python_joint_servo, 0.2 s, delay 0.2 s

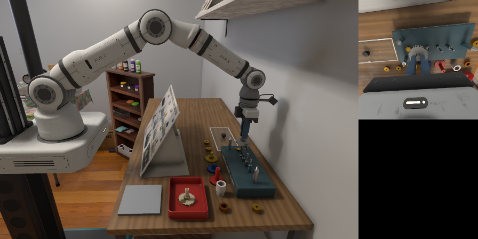R joints -2 56 66 0 59 3, 744 28 946, -1 0 -100, -2 -100 0, 11. Torso joints 568. Base. Camera 459 -706 1324, 4 92 -39, 100 -4 1
arm.servo_j([-0.040, 0.972, 1.154, 0.002, 1.023, 0.058])
arm.gripper.move(0.011)
torso.move(0.568)
base.move(0.000, 0.000, 0.000)

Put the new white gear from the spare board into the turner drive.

arm.servo_j([-0.040, 0.987, 1.153, 0.002, 1.009, 0.058])
arm.gripper.move(0.000)
